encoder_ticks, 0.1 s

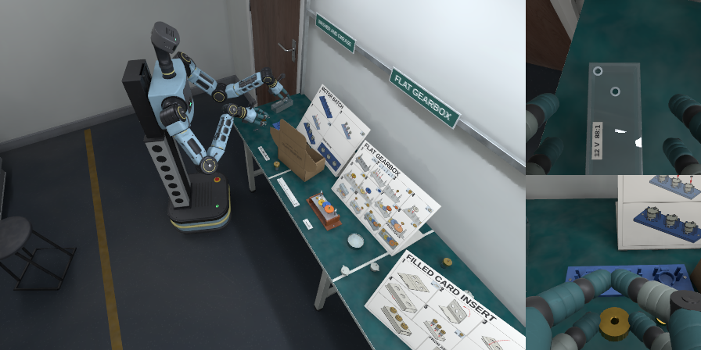R joints 23 30 -41 132 6 -76 128, 507 -68 154, 81 26 -53, 31 -95 0, 0, tips 18 -8 130, 19 5 130, -19 18 131, -19 -17 131. L joints 40 -8 -7 77 -22 -94 126, 640 205 87, 43 27 -86, 53 -85 0, 78, tips 19 47 131, 19 -47 131, -19 -47 131, -19 47 131. Torso joints 661. Base. Camera 412 -1409 1259, 3 64 -76, 99 -10 -4
2308,2388,1576,3545,2121,1181,3506,0,18,-8,130,19,5,130,-19,18,131,-19,-17,131,2504,1953,1973,2929,1800,977,3480,78,19,47,131,19,-47,131,-19,-47,131,-19,47,131,661,0,0,2048

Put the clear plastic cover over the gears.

2309,2389,1578,3545,2127,1180,3504,0,18,-7,130,19,2,129,-19,13,130,-19,-11,129,2503,1953,1973,2930,1800,977,3480,78,19,47,131,19,-47,132,-19,-47,131,-19,47,131,661,0,0,2048
